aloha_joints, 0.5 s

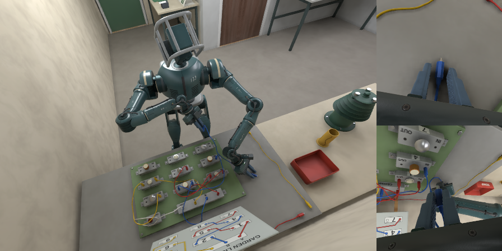R joints 95 22 -86 131 59 -75 69, 359 59 208, 47 46 -75, -70 71 0, 12. L joints 78 31 -104 77 35 -84 -66, 612 305 15, 46 61 -64, 80 -60 0, 27. Torso joints 373. Base. Camera 914 -44 1005, -60 3 -80, 16 98 -9
[1.354, 0.543, -1.816, 1.344, 0.608, -1.468, -1.145, 0.25, 1.664, 0.383, -1.505, 2.288, 1.038, -1.303, 1.212, 0.11, 0.373, 0.000, 0.000, 0.000]

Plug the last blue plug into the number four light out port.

[1.535, 0.483, -2.126, 1.349, 0.817, -1.343, -1.015, 0.25, 1.670, 0.381, -1.498, 2.283, 1.051, -1.304, 1.208, 0.00, 0.370, 0.000, 0.000, 0.000]
